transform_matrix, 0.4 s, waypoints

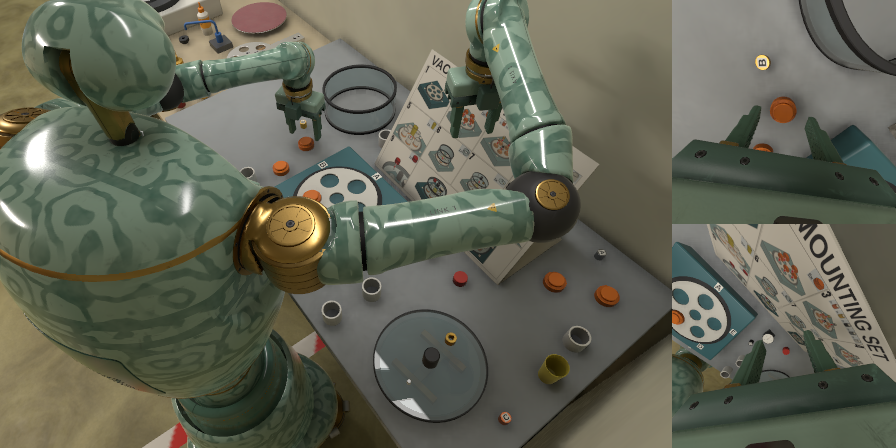R 481 -376 261, 0 -1 -100, 53 -85 1, 54. L 551 36 49, 1 0 -100, 0 -100 0, 63. Base. Camera -178 -450 842, 51 29 -81, 43 -90 -6
right matrix: 0.846 0.534 0.002 0.481 0.534 -0.845 -0.011 -0.376 -0.004 0.010 -1.000 0.261; gripper: 0.054
left matrix: 1.000 -0.001 0.010 0.551 -0.001 -1.000 0.000 0.036 0.010 0.000 -1.000 0.049; gripper: 0.063
base: 0.000 0.000 0.000

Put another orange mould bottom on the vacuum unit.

left matrix: 1.000 0.000 0.009 0.547 0.000 -1.000 0.001 0.037 0.009 -0.001 -1.000 0.024
base: 0.000 0.000 0.001
